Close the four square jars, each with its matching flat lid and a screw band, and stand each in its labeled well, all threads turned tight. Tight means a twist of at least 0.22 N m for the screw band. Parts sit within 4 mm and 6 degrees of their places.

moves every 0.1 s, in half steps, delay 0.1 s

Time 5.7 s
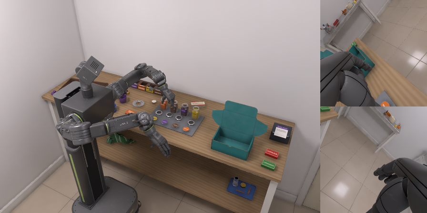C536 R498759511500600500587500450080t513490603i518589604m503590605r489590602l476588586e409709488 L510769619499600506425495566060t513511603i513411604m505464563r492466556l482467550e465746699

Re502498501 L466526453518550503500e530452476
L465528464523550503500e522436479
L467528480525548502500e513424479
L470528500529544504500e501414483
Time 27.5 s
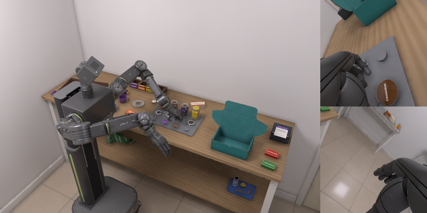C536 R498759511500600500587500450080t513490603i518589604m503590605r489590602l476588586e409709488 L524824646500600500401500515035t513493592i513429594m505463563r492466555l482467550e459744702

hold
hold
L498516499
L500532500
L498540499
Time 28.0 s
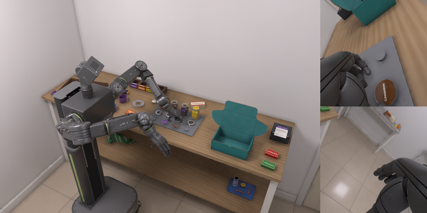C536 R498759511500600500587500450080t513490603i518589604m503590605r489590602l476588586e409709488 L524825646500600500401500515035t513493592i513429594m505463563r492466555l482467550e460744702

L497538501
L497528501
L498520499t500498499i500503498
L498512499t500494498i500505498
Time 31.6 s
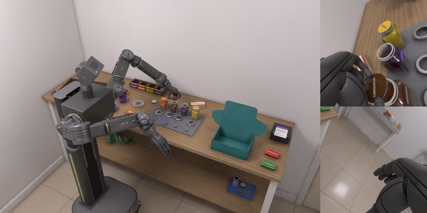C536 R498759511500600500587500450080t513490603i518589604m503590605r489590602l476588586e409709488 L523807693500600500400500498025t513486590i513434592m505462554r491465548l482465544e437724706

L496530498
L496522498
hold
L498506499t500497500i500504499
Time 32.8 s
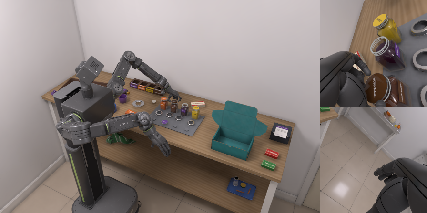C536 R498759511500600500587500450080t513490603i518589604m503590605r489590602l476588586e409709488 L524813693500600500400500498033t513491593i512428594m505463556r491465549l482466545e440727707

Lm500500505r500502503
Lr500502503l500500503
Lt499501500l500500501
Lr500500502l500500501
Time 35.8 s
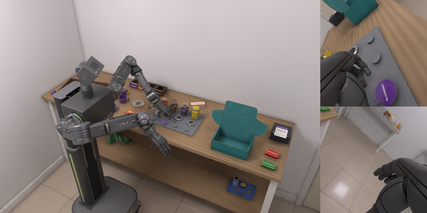C536 R498759511500600500587500450080t513490603i518589604m503590605r489590602l476588586e409709488 L504825657500600500405500532035t512493593i513429594m505463562r492467555l482467550e440737708

L498530499
L500540500
L498538499
L498530499
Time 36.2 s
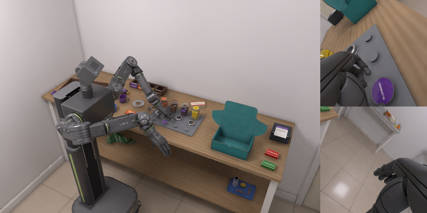C536 R498759511500600500587500450080t513490603i518589604m503590605r489590602l476588586e409709488 L504828657500600500405500532035t512493593i513429594m505463562r492467555l482467550e442739708

L496520498t500498499i500502498
L498512499t501494498i500505498
L498506499
Li500504499
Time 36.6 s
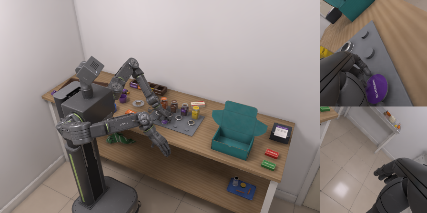C536 R498759511500600500587500450080t513490603i518589604m503590605r489590602l476588586e409709488 L504833657500600500405500532031t513491592i513431592m505463562r492467555l482467550e444741708

Lt501494499i501505499
Li501505500
Lt500499500i500502500
Lt499496499i500504499m500500498r500499498l500500499
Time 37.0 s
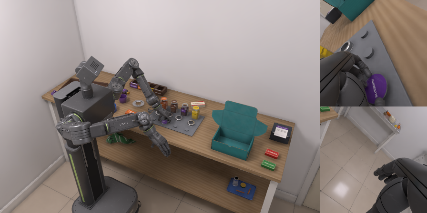C536 R498759511500600500587500450080t513490603i518589604m503590605r489590602l476588586e409709488 L504833657500600500405500532026t514487591i513435591m505463562r492467555l482467550e444741708

Lm500500497r500500497l500500498
Lt500495499i501505499
Lm500500497r500500498l500500498
L497496501r500500498l501500498
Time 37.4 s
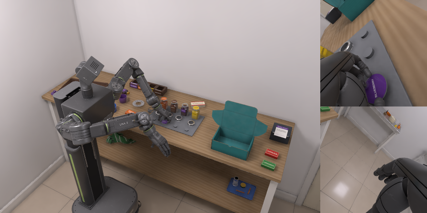C536 R498759511500600500587500450080t513490603i518589604m503590605r489590602l476588586e409709488 L504833657500600500405500532026t513487591i513434591m505463560r492466553l482467548e444741708

L499478502m500500497r500500498
L503454503500498500500r500500498l500500498
L515420511500494500500
L532396522500492500500m500500498r500499498
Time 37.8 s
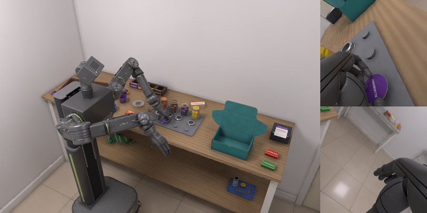C536 R498759511500600500587500450080t513490603i518589604m503590605r489590602l476588586e409709488 L504832657500600500405500532025t513487591i514434592m505463556r492467551l483467546e443740708

L556386537500488500500e480444496
L582392552501486498500l500499499
L603410565501486498500
L618430576498484499500
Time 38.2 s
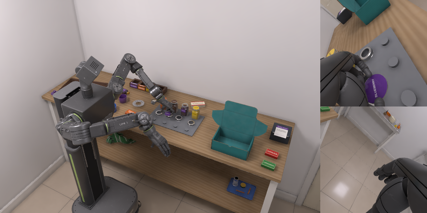C536 R498759511500600500587500450080t513490603i518589604m503590605r489590602l476588586e409709488 L512815662499600500404499526025t513487591i514434592m505463554r492466549l482466545e439731708

L626450581498484499500r500499499
L628464582498486499500
L612478573501488498500
L588486559
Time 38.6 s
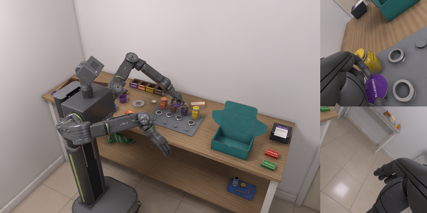C536 R498759511500600500587500450080t513490603i518589604m503590605r489590602l476588586e409709488 L531806674499600500402499519025t513487591i514434592m505463554r492465548l482466544e446730706

L555494539
hold
hold
hold
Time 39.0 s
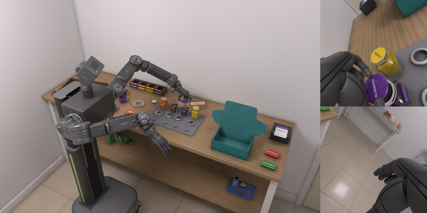C536 R498759511500600500587500450080t513490603i518589604m503590605r489590602l476588586e409709488 L542804681499600500401499516025t513487591i514434592m505463554r492465548l482466544e452735704

hold
hold
L498514499
L500528500
L500536500
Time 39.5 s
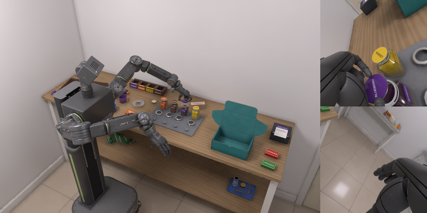C536 R498759511500600500587500450080t513490603i518589604m503590605r489590602l476588586e409709488 L543805682500600500401500515025t513487591i514434592m505463554r492465548l482466544e452735704

L497536501
L497530501
L496522498
L496512498
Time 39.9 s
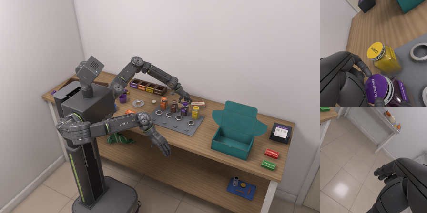C536 R498759511500600500587500450080t513490603i518589604m503590605r489590602l476588586e409709488 L543811682500600500401500515025t513487591i514434592m505463554r492465548l482466544e454736704

L496506498t501497500i500504499
Lt500499500i500501500
Lt500501500i500499500
Lt498501500i500498500
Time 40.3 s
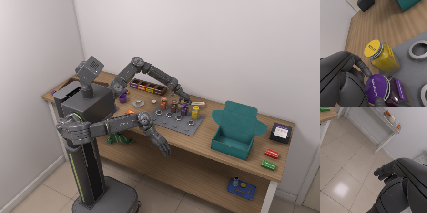C536 R498759511500600500587500450080t513490603i518589604m503590605r489590602l476588586e409709488 L543812682500600500401500515026t514487591i513435592m505463554r492465548l482466544e455737704

Lt498502500i500497500
Lt500503501i500497500
Lt501506504i500494504m500500501r500500501l500500501
Lm500501504r500500503l500500502
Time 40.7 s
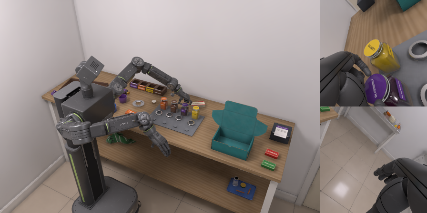C536 R498759511500600500587500450080t513490603i518589604m503590605r489590602l476588586e409709488 L543813682500600500401500515029t512489591i513432592m505463554r492465548l482466544e455737704

Lt500503502m500500505r500501503l500500503
Li499500500m500500505r500503503
Lm500500504r500502503
Lm500500503l500500501
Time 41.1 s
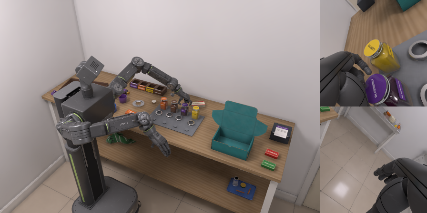C536 R498759511500600500587500450080t513490603i518589604m503590605r489590602l476588586e409709488 L543813682500600500401500515036t513494594i513427595m505463559r492466551l481466547e455737704

Lr500499503l501501503
hold
hold
L500476496500494500500
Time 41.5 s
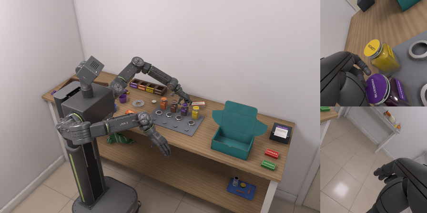C536 R498759511500600500587500450080t513490603i518589604m503590605r489590602l476588586e409709488 L543813682500600500401500515036t513494594i512427595m505463562r492466555l482467550e455737704

L503454484500490500500
L513432453500478500500
L523428419500468500500
L536444383500458500500
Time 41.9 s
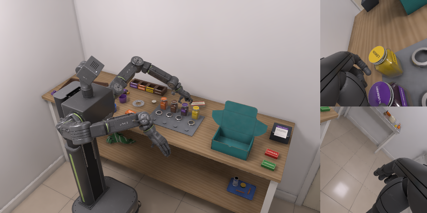C536 R498759511500600500587500450080t513490603i518589604m503590605r489590602l476588586e409709488 L544806678499600500400499509036t513494594i512427595m505463562r492466555l482467550e454736704

L542464364501452498500
L541484372499458497500
L534496393499468497500
L521500431
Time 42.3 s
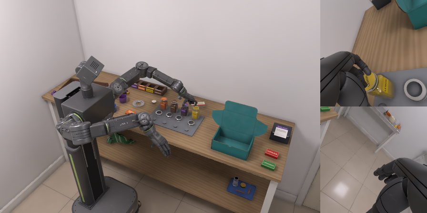C536 R498759511500600500587500450080t513490603i518589604m503590605r489590602l476588586e409709488 L551801659499600500401499486036t513494594i512427595m505463562r492466555l482467550e464744699

L507500462501490498500
hold
hold
hold
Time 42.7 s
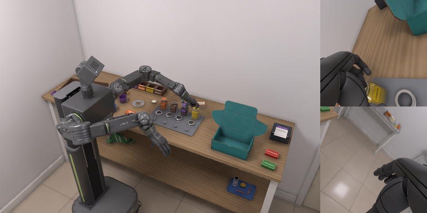C536 R498759511500600500587500450080t513490603i518589604m503590605r489590602l476588586e409709488 L553801652500600500402500480036t513494594i512427595m505463562r492466555l482467550e470750695

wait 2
Lt500501502i501498503m500500504
Lt501506507i503492508m499496519
Lt502512509i505487509m499476537
Lt501514506m500456536
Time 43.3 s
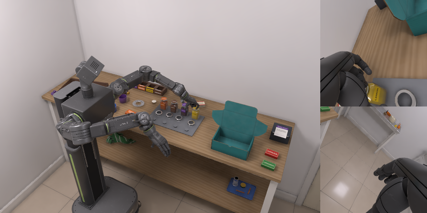C536 R498759511500600500587500450080t513490603i518589604m503590605r489590602l476588586e409709488 L553801652500600500402500480040t513496597i513423599m504463569r492466555l482467550e470750695

Lt500510502i505493501m501454521
Lt498505500m501472505
Lm501486500
hold
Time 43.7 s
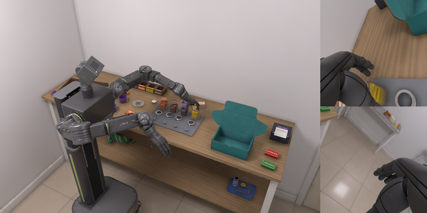C536 R498759511500600500587500450080t513490603i518589604m503590605r489590602l476588586e409709488 L553801652500600500402500480081t513510603i519411604m505416605r492466555l482467550e470750695

Lm500497500
hold
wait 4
L497520501t500492501i500508501m500504500
L497544501t500491501i500509501m500510500
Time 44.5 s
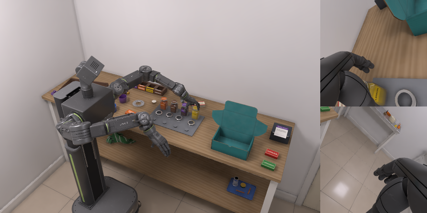C536 R498759511500600500587500450080t513490603i518589604m503590605r489590602l476588586e409709488 L553801652500600500402500480081t512510603i520411604m505410605r492466555l482467550e470750695

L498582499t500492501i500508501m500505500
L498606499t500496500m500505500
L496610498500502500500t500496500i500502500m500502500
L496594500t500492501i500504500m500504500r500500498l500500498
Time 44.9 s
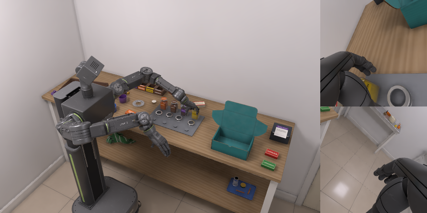C536 R498759511500600500587500450080t513490603i518589604m503590605r489590602l476588586e409709488 L553814652499600500402500480068t513500604i520421605m505419605r492466555l482467550e471752694

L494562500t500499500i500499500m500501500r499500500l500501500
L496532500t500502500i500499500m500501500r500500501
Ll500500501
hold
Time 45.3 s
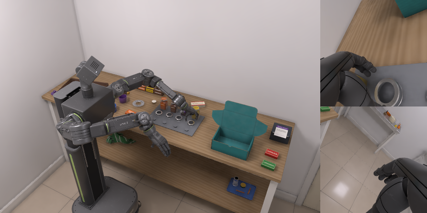C536 R498759511500600500587500450080t513490603i518589604m503590605r489590602l476588586e409709488 L553824652499600500402499481065t512498605i520421605m505421605r492467555l482468550e472756692

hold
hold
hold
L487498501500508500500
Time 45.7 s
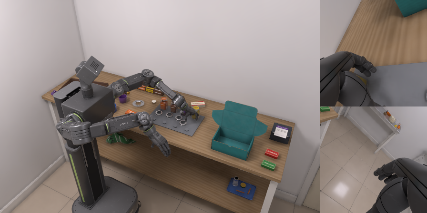C536 R498759511500600500587500450080t513490603i518589604m503590605r489590602l476588586e409709488 L553824652500600500402500481066t512499605i520421605m505421605r492466556l482467550e472756692

L476498501500520500500
L462498502500536500500
L454496502500548500500
L449496502498558499500
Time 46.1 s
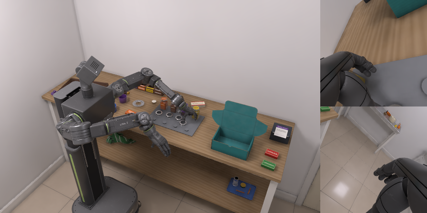C536 R498759511500600500587500450080t513490603i518589604m503590605r489590602l476588586e409709488 L550824653500600500400500492066t512499605i520421605m505421605r492466556l482467550e471754694

L449496502498562499500
L449498502498556499500
L456498501500546500500
L467498501500530500500
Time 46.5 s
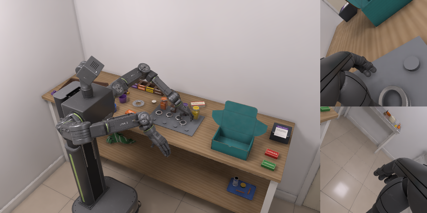C536 R498759511500600500587500450080t513490603i518589604m503590605r489590602l476588586e409709488 L542824653500600500403500523066t512499605i520421605m505421605r492466556l482467550e465747698

hold
hold
hold
hold
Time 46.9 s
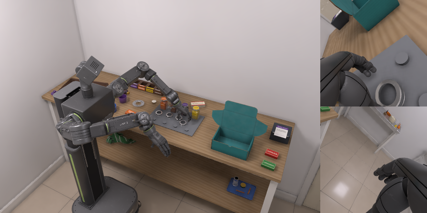C536 R498759511500600500587500450080t513490603i518589604m503590605r489590602l476588586e409709488 L539824653500600500405500532066t512499605i520421605m505421605r492466556l482467550e463744700

hold
L492512499
L487526499
L487536499
L492534499
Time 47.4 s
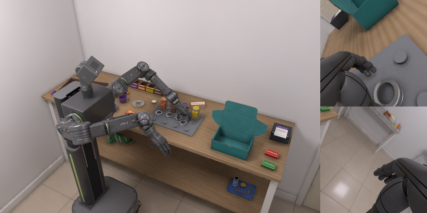C536 R498759511500600500587500450080t513490603i518589604m503590605r489590602l476588586e409709488 L539825653500600500405500532066t512499605i520421605m505421605r492466556l482467550e463745699

L496526498
L496518498t500498500i500503500m500503500
Lt500496500i500505500m500505500
L497504501t500496500i500505500m500505500
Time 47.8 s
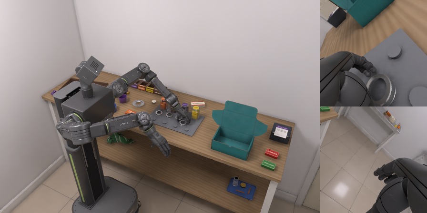C536 R498759511500600500587500450080t513490603i518589604m503590605r489590602l476588586e409709488 L538831653500600500405500532065t512499605i520422605m505421605r492466556l482467550e465747699

L498502499t500496500i500505500m500505500
Lt500496500i500505500m500505500
Lt500496500i500505500m500505500
Lt500496500i500505500m500505500
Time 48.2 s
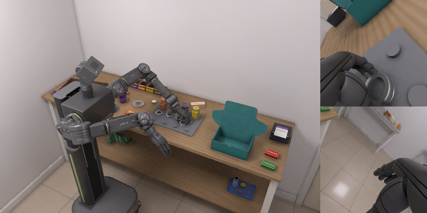C536 R498759511500600500587500450080t513490603i518589604m503590605r489590602l476588586e409709488 L538831653500600500405500532054t513495605i520428605m505427605r492466556l482467550e465747699

Lt500501500i500505500m500505500
Lt500497500i500501500m500501500
Lt500489500i500502500m500502500r500500498l500500499
Lt501482499i499504500m500504499l500500498
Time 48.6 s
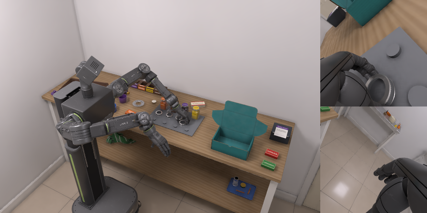C536 R498759511500600500587500450080t513490603i518589604m503590605r489590602l476588586e409709488 L538832653500600500405500532050t513495605i520433605m505432605r492466556l482467550e465747699

L497494501500498500500i499506499m500506498r500500497l501500498
L497476501500488500500t501485498i499509499m500509498l501500498
L499454502500474500500r500500498l501500498
L505428504500454500500r500500498l500500498
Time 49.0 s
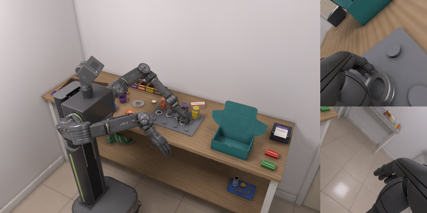C536 R498759511500600500587500450080t513490603i518589604m503590605r489590602l476588586e409709488 L538831653500600500405500531047t513491605i520432605m505431605r492466553l483467548e465747699

L510414507500436500500m500508499r500500498l500500498
L518408514501422498500
L525410519501412498500t501484498r500500498l500500498
L535418526501408498500
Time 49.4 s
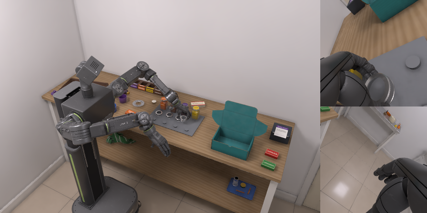C536 R498759511500600500587500450080t513490603i518589604m503590605r489590602l476588586e409709488 L540820654499600500400499503047t513492605i520432605m505431605r492467550l482467545e463744700

L539428527500410500500
L533448525500428500500r499499499l500499499
L523466518500450500500
L516480513500468500500
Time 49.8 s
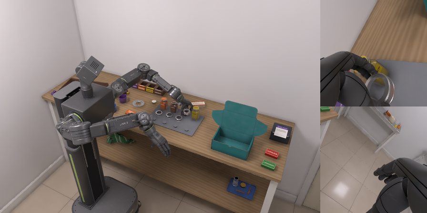C536 R498759511500600500587500450080t513490603i518589604m503590605r489590602l476588586e409709488 L546808658500600499410500457047t513492605i520432605m505431605r492466549l482467544e467748697

L511486511502478501500r500499499l500499499
L511488509502480501500
L511490509501482498500
L511490509501482498500
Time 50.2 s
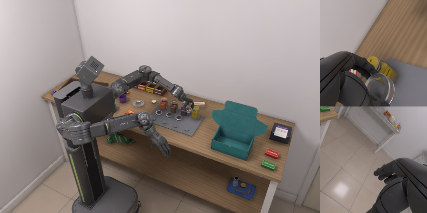C536 R498759511500600500587500450080t513490603i518589604m503590605r489590602l476588586e409709488 L548806661500600500417499444047t513492605i520432605m505431605r492465548l482465543e470750695

L510492507500482500500e518506488
L511492505500482500500e521498485
Re503500503 L512490507500480500500r500499499e523474481
Re503500503 L517490511500476500500e529462478
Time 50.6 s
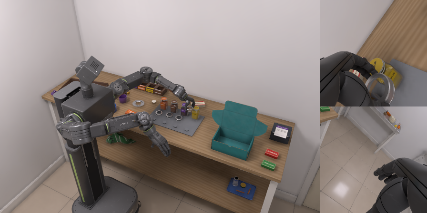C536 R498759511500600500587500450080t513490603i518589604m503590605r489590602l476588586e409708488 L550805662500600499424499436047t513492605i520432605m505431605r492465548l482465543e472751693

Re501500503 L524486521501470498500e533452473
L529482530503464499500e534448465
L532480533503462499500e538454462
L532482533503462499500e537458459
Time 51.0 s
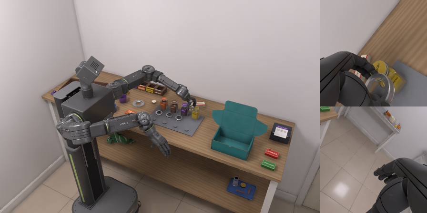C536 R498759511500600500587500450080t513490603i518589604m503590605r489590602l476588586e409708488 L553804663500600499431499428047t513492605i520432605m505431605r492464547l482465543e476746690

L538484533503462499500
L545488536501460498500
L540492530501468498500
L525494519
